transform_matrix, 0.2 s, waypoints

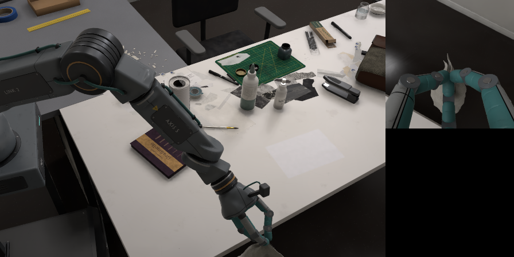R 670 -446 866, 39 -69 -61, -92 -32 -22, 1, tips 0 -8 144, 7 4 143, -8 2 143. Camera 373 -811 1683, 22 66 -71, 95 -31 0
matrix: 0.046 -0.920 0.390 0.670 -0.651 -0.324 -0.687 -0.446 0.758 -0.222 -0.613 0.866; gripper: 0.001; thumb: 0.000 -0.008 0.144; index: 0.007 0.004 0.143; middle: -0.008 0.002 0.143

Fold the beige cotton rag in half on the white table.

matrix: -0.136 -0.925 0.356 0.645 -0.692 -0.168 -0.702 -0.437 0.709 -0.342 -0.617 0.823; gripper: 0.000; thumb: 0.000 -0.002 0.140; index: -0.002 -0.002 0.137; middle: 0.004 -0.002 0.136
